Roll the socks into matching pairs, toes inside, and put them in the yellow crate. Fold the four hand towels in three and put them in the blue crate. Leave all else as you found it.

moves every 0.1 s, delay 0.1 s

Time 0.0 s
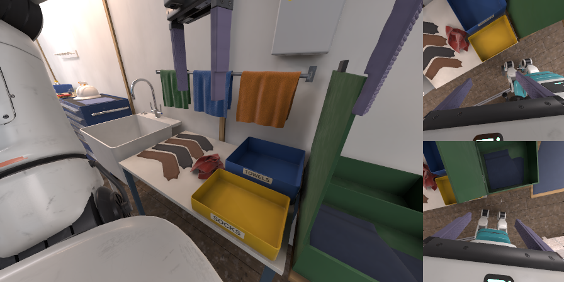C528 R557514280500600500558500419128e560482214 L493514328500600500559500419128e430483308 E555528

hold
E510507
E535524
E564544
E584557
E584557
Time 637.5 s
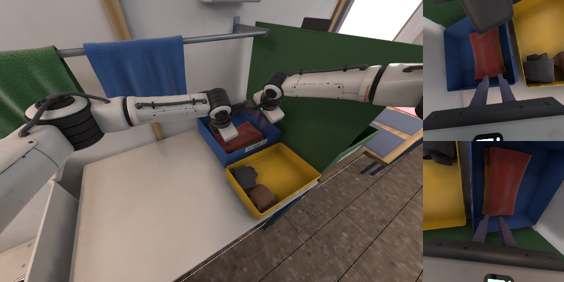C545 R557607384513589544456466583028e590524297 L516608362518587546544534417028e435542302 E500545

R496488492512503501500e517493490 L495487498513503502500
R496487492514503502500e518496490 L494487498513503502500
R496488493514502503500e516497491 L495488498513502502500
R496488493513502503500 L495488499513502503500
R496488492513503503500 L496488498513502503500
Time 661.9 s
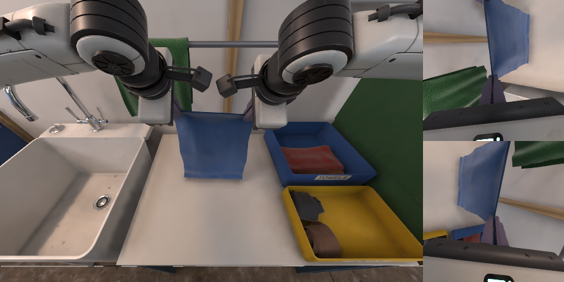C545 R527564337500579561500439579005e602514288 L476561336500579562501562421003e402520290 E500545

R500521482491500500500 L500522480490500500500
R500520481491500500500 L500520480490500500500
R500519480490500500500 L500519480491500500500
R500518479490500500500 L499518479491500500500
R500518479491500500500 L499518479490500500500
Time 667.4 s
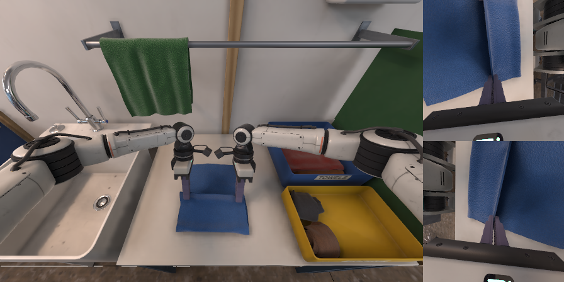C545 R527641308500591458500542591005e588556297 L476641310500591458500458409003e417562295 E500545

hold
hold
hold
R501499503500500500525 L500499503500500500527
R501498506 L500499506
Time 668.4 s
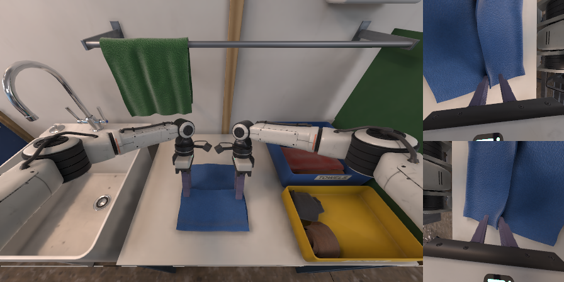C545 R527641313500591458500542591030e584556298 L476641315500591458500458409030e421562296 E500545

R500494507501500500500 L500494506501500500500
R500493506 L500494507
R500493506501500499500 L500493506502500500500
R500490504504500500500 L500489503504500500500
R500485502506500500500 L500485501506500500500
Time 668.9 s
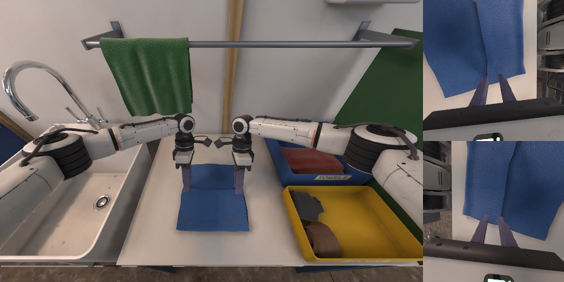C545 R527637317500592460500540592030e583555299 L476637318500592460500460408030e422560297 E500545

R500483501507500500500 L501483499507500500500
R500484499507500500500 L500484498507500500500
R500487492508500500500e516485496 L500487491508500500500
R499490484509500500500 L500490482509500500500
R499491480510500500500 L500491478510500500500e478489493
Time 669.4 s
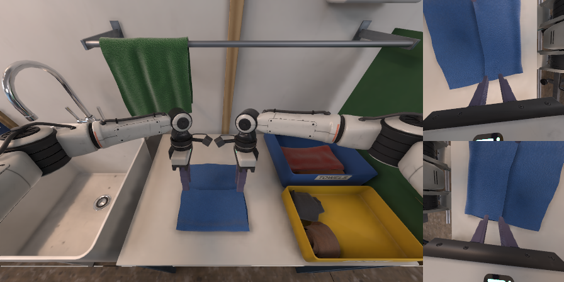C545 R527629315500597474500526597030e590548297 L477629316500597475500475403030e413555295 E500545

R500491480510500500500 L500491477510500500500e482489494
R500492480510500500500 L500492478509500500500
R499492481509500500500 L500493480508500499500
R500495488505500500500 L500495487505500499500
hold
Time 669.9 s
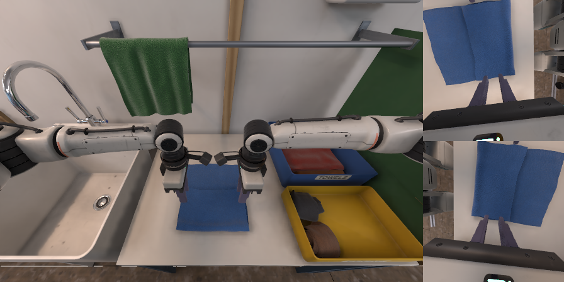C545 R526624304500600493500507600030e599543294 L477624304501600493500493400030e404551292 E500545

hold
hold
R500506490503500499514 L500506490503500501514
R500512480506500499500 L500512481506500501500
R500513477507500500500 L501513477507500500500
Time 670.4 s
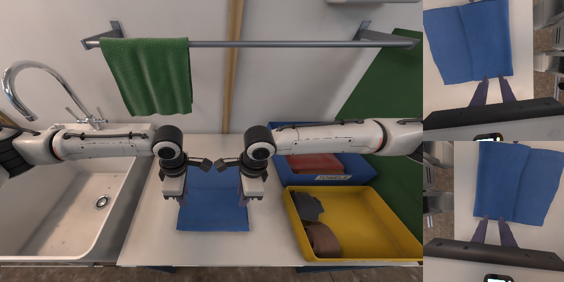C545 R527626301501600497500503600030e599543294 L477626301500600496500496400030e403551291 E500545

R500513478507500501500 L500513478508500500500
R500514478507500500500 L500514478508500500500
R500514478507500500500 L500514478507500500500
R500515482506500500500 L500515482505500500500
R501517487505500500500 L500516486504500500500
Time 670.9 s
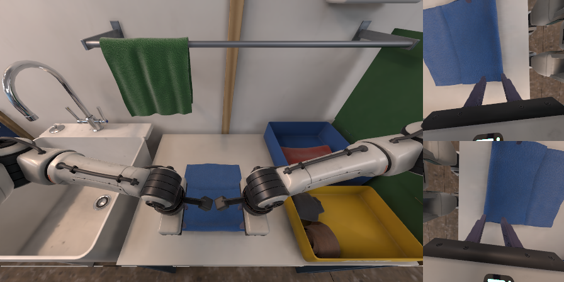C545 R527634289500599511500489599044e599548293 L477634289500599511500511401044e403557290 E500545

R500518489504500500500 L500518488504500500500
R499517489504500500500 L500517489504500500500
R500513493 L500513494503500500500
R500509498e498502501 L500510498
R500508500 L500508500
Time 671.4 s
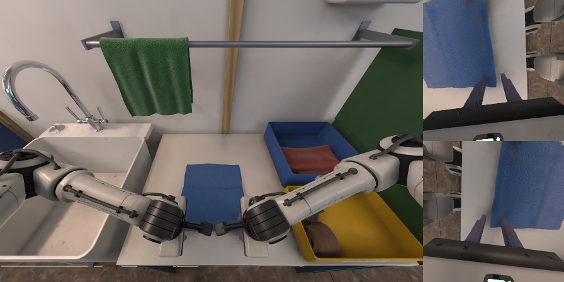C545 R527642284500599517500483599044e597556293 L477642284500598518501518402044e405564289 E500545

R500507500 L500507500
R500505499 L500505500
hold
R500500500
hold
R500500500500500500496 L500500500500500500496
hold
R500500500500500500496 L500500500500500500496
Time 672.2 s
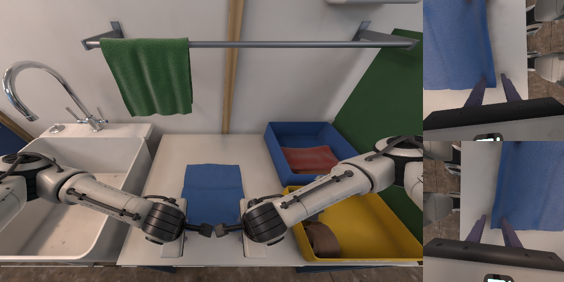C545 R527645284500598517500483598044e596557293 L477645284500598517501517402044e405566288 E500545

hold
R500500500500500500496 L500500500500500500496
R500500500500500500496
R500500500500500500496 L500500500500500500496
R500500500500500500496
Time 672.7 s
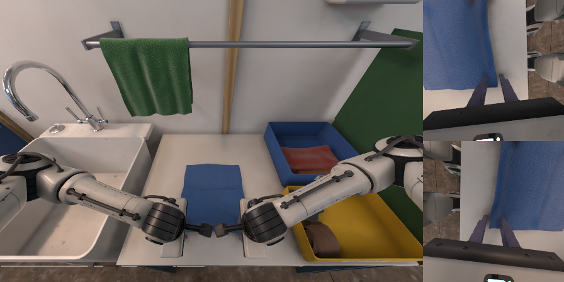C545 R527645284500598517500483598035e596557293 L477645284500598518501518402032e405566288 E500545

R500500500500500500496 L500500500500500500496
R500500500500500500496
R500500500500500500496 L500501500500500500496
R500500500500500500496
R500500500500500500496 L500500500500500500496
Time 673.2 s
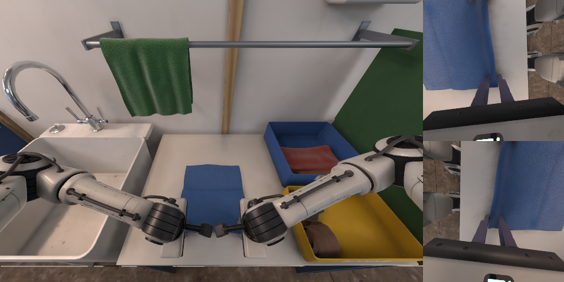C545 R527645284500598518500482598024e596557293 L477645284500598518501518402024e405566288 E500545

R500500500500500500496
L499501500499500500496
R500501500500500500496
L499501501500500500496
R500501500499500500496
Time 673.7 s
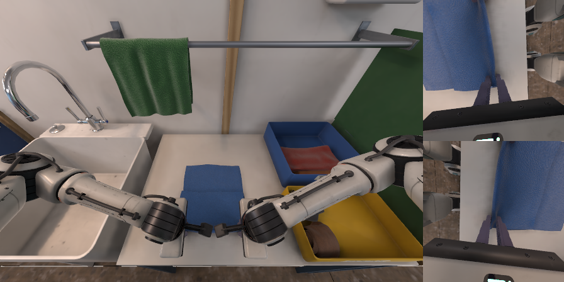C545 R527645284500598518500482598017e596557293 L477645284500599517500517401014e405566288 E500545

L500501500500500500496
R500500500500500500496
L499502501500500500497
R500501500500500500497
L499502500500500500497
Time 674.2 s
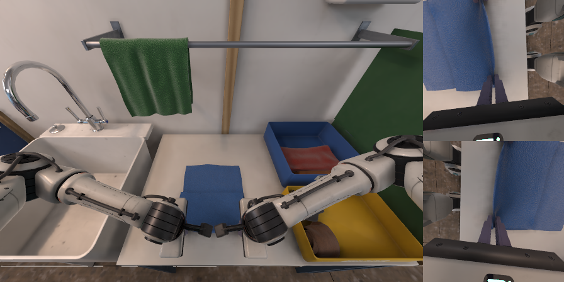C545 R527645284500598517500483598009e596557293 L477644284500598518500518402008e405566288 E500545

R500501500500500500497
hold
R500501501 L498503500
R500501502
R500501502500500500497 L498503501
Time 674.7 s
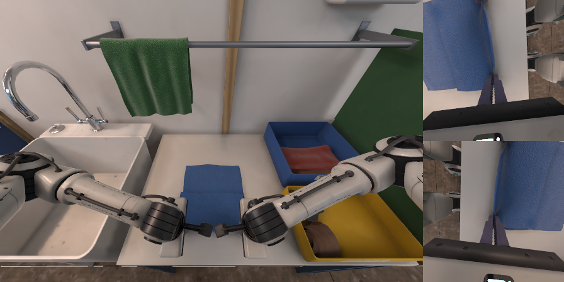C545 R527645284500598518500482598006e596557293 L477644284501598518500518402006e404565288 E500545

R501501502
R501501502 L498503502
R500501502500500499505
R500501503 L498503502
hold
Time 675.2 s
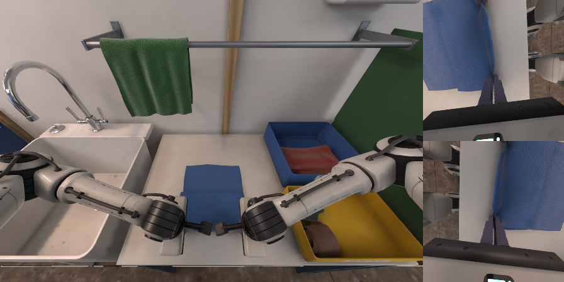C545 R527644285500598518500482598005e596557293 L477644285501598518500518402005e404565288 E500545

R501501503 L498503502
hold
R501501503 L498503502
R501501503
R501501503 L498502503
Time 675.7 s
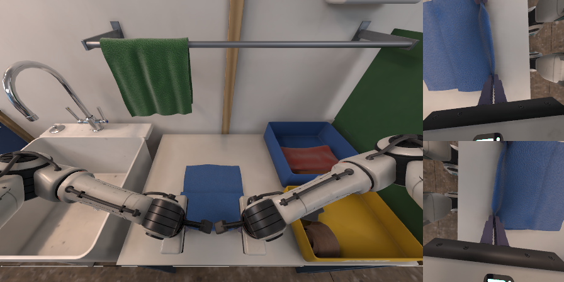C545 R527644285500598518500482598005e596556293 L478644285501598518500518402005e404565288 E500545

R501501503
R501501503 L498502503
R501501503500500500500 L498502503
R501500503 L498502503
L498502503
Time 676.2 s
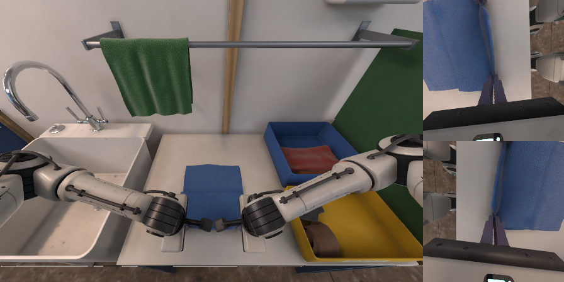C545 R527644286499598518500482598005e596556293 L477644286501598517500517401005e404565288 E500545

R500501502 L498502504
R500501502
R500501502 L498502503
R501500502 L498502503
R501500502 L498502503
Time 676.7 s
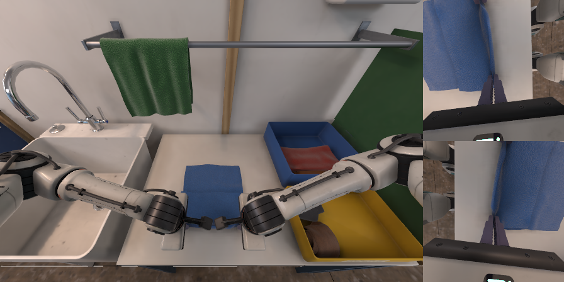C545 R527644287500598518500482598005e597556293 L477644287501598517500517401005e404564288 E500545

R500501502 L498502503
R500501502 L498502503
L498502503
hold
R501500501
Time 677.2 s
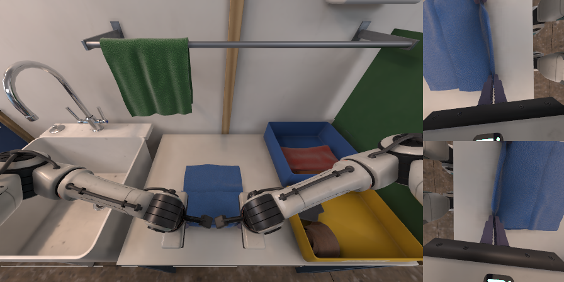C545 R527644288499598518500482598005e597556293 L477644288501598517500517401005e404564288 E500545

L498502502
R500501501
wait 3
R501494502 L498495503500500501504
R501487504499500500500 L498488505
R500484504 L499485505499500501500
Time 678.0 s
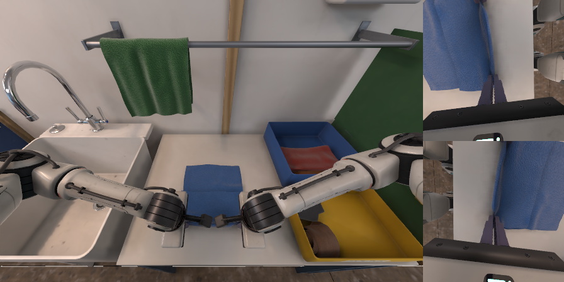C545 R527643288500598518500482598005e597555293 L477643288501599517500517401005e404563288 E500545

R500484503499500499500 L500484504e500487505
R500485504 L500485504
R500484505499500500500 L500484505499500500500
R500481509 L500481508
R500479513 L500479512
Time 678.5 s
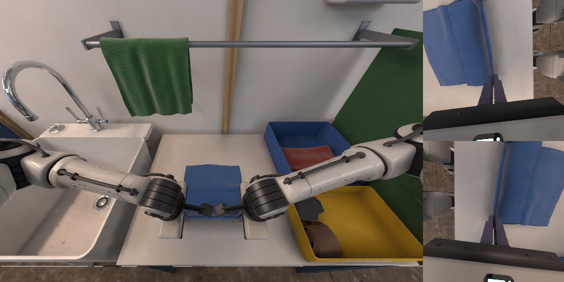C545 R527635290500599516500484599005e599549294 L477635290500599516500516401005e403557290 E500545

R500479515499500500500 L500479514499500500500
R501478515 L500478515
R501478515499500500500 L500478515
R500479516e501484501 L499479515499500501500
R500481520499500499500 L499482519
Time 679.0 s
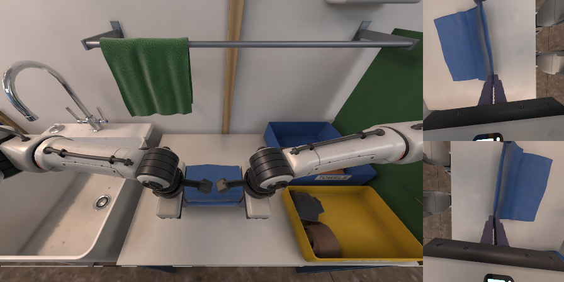C545 R527622299499599514500486599005e601541293 L477622298501599515500515401005e402550291 E500545

R501484524498500499500 L500484523499500500500
R501486526 L500485525498500500500
R500486526499500500500 L500486525
R500485525499500500500 L500485524499500500500
R500487525499500500500 L500487524499500500500
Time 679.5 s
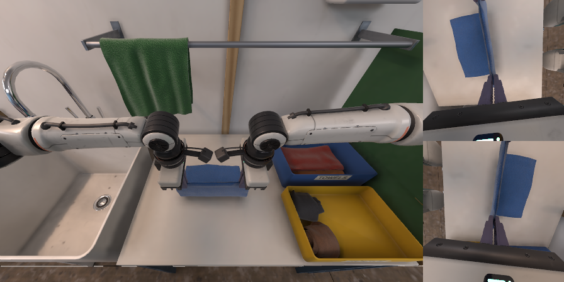C545 R527613312500599511500489599005e600535293 L477613311500599511500511401005e402545292 E500545

R500498524499500500500 L500499523499500500500
R501510523498500500500 L500510522498500501500
R501516523498500500500 L500515521498500501500
R501515523498500500500e491506505 L500515521498500500500
R500515522498500500500e491506505 L500515521
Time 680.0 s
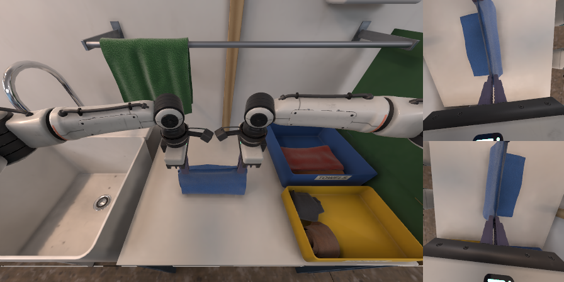C545 R527613325500600508500492600005e597537295 L477613323500600508500508400005e406545294 E500545

R500515522e490506505 L500515521499500500500
R501516520499500500500 L500517519498500500500
R500517517499500500500 L500518516e508504503
R500518515499500500500 L499518515499500500500e509505503
R500517516499500500500 L500517516e510507503
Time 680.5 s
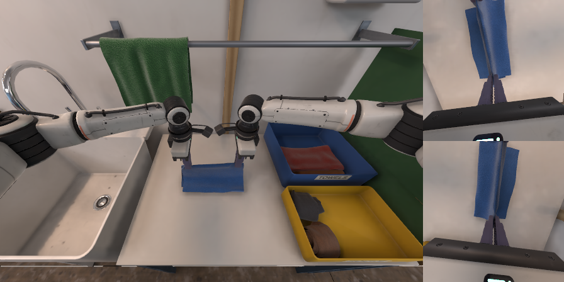C545 R527622336500600504500496600005e591541298 L477622334500600504500504400005e411548296 E500545

R500518516499500500500 L500517515499500500500
R500518515499500500500 L500517514499500500500
R501516512499500500500 L500516512499500500500
R500514510 L500515509
R500515508500500500500 L500515507
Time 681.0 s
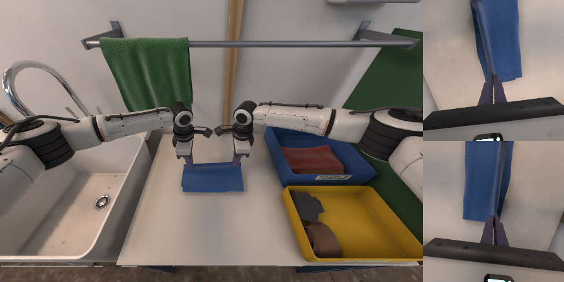C545 R527631344500600501500499600005e585547300 L477631342500600502500502400005e417553297 E500545

R500515507 L499515507499500500500
R501515507499500500500 L500515507
R501513507 L500514507
R500508505 L499508504
hold
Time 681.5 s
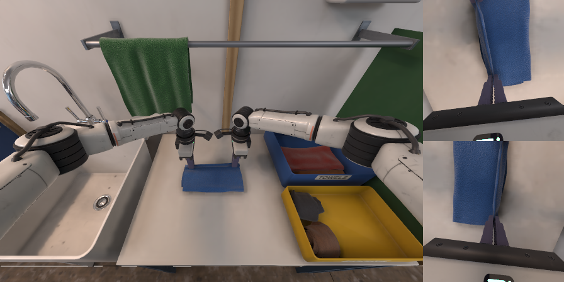C545 R527640349500600500500500600005e581552300 L477640346500600500500500400005e421557298 E500545

L500500500
hold
R500500500500500500523 L500501500500500500523
R500500501 L499500501
R500500503 L499500502
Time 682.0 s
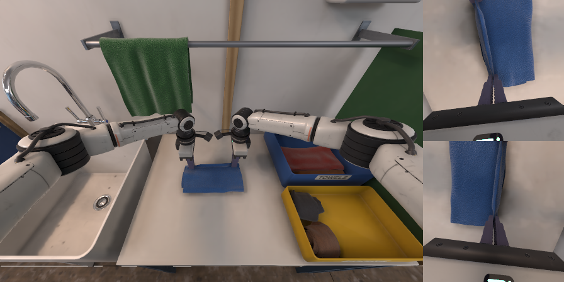C545 R527641349500600501500499600005e580552300 L477641346500600501500501400005e421557298 E500545

R500500503501500500500 L500500504501500501500
R499499503502500500500 L501500504502500500500
R500499503 L501499503502500500500
R500499503502500500500 L500499503502500500500
R500499503502500500500 L500498504502500500500
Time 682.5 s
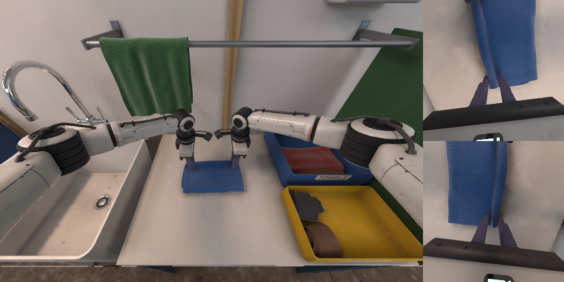C545 R527640351500600502500498600028e580552300 L477640348500600503500503400028e422557298 E500545

R501496504502500500500 L500496503502500500500
R500491502502500500500 L500491501
R499486499 L500486499501500500500
R500484497501500500500 L501484498
R500485497e505488500 L500485498501500500500
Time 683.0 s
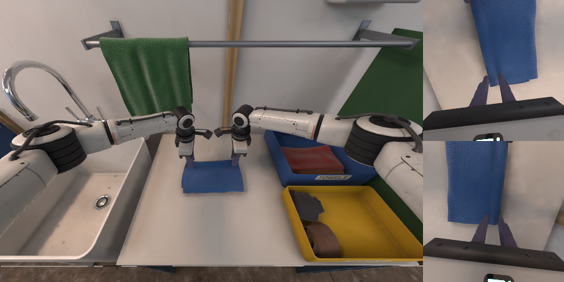C545 R527637352500600506500494600028e582550300 L477637349500600506500506400028e420555298 E500545

R500491499 L499491498
hold
hold
L501500500
hold
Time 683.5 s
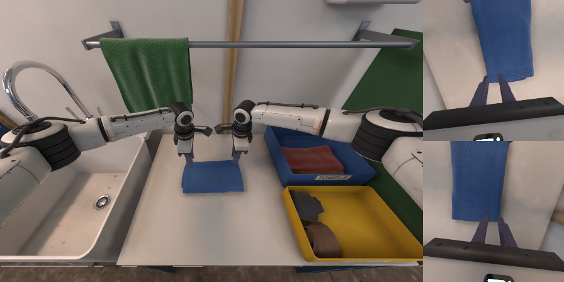C545 R527633351500600507500493600028e583547300 L477633348500600507500507400028e418553298 E500545

hold
R499498489502500497528 L499498491502500496534
R497495477503501494500 L499495482503500493500
R495493473503501493500 L497494477503501492500e469499488
R496494474503501493500 L498495478502501492500e469498486
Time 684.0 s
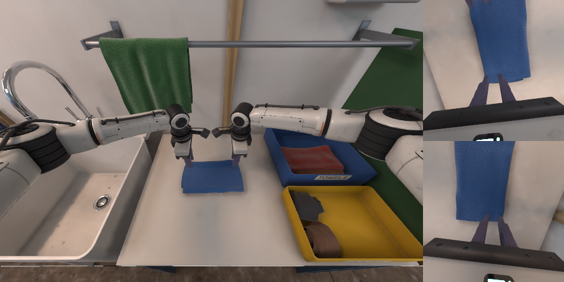C545 R526632346504600509500491600031e584545300 L476631344505599509500509400028e412554295 E500545

R497495475502501493500 L498495479502501491500
R497496475502501493500 L499496478502501491500
R496502475503501493500 L499502477502501492500
R497508475502501493500 L499508477503501492500
R498512476502501493500 L499512476503501492500
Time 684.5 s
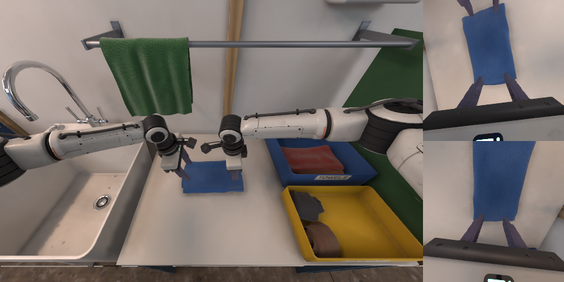C545 R524630332517597515500484599056e581542301 L476630332521597515500515401062e396555286 E500545

R498512476503501493500e485504503 L499512476502502492500
R497511476502501494500e484504503 L499512476502502492500
R497510478502501494500e482504503 L499511478502502492500
R499507486 L500507486501501495500
hold
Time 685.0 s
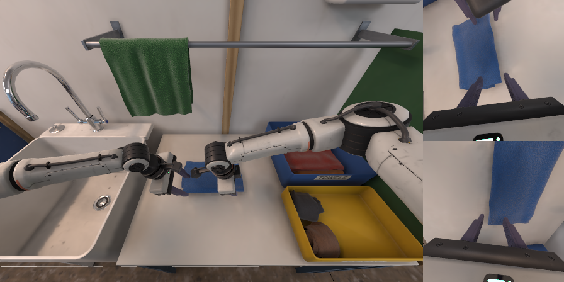C545 R523636319530593520500479598056e573545303 L475636319536591519500520402062e385559274 E500545

hold
L500500500
R500501501 L500501500
R501505504 L502505502
R503510508 L504509504
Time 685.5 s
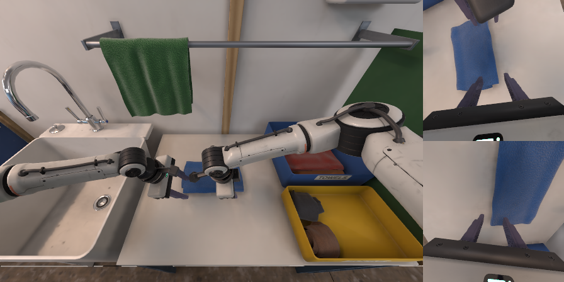C545 R523637318530593520500479598056e572545303 L475637318537591519500521402062e384560273 E500545

R504512510 L504511506
R504512509 L504511506
R503509506 L503509503
R501505503 L502506501
R501504501 L502504501
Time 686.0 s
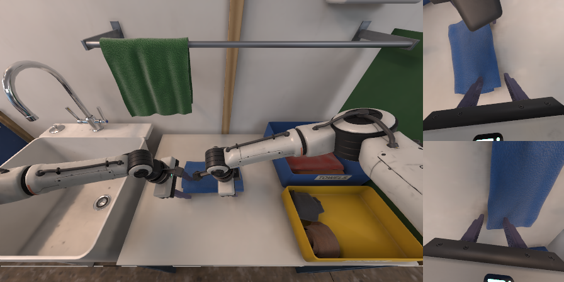C545 R525642322531593519500480598056e572549302 L477642320537591519500520402062e387563275 E500545

R501504500 L502503501
hold
hold
R501501501500500500495 L501502501501500500495
hold
hold
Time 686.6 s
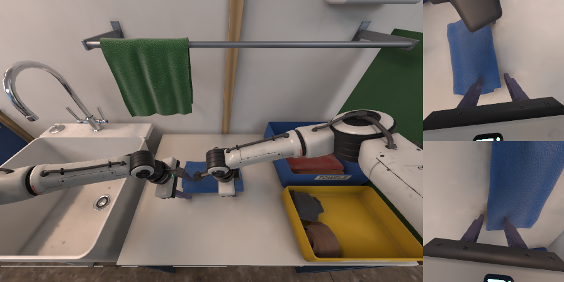C545 R525644323530593520500479598056e572549302 L478643321537591519500521402062e388563276 E500545

hold
hold
R500501500500500499495 L501501501500500499495
hold
R500500499500500500495 L500501500500499500495
